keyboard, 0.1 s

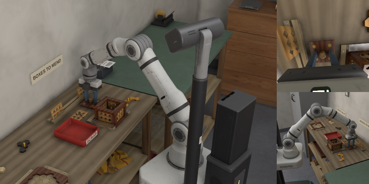R -239 1136 1815, -1 100 0, 90 0 -44, 40. Base. Camera 1167, 0 51 86, 100 -1 0

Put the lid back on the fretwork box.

> x40
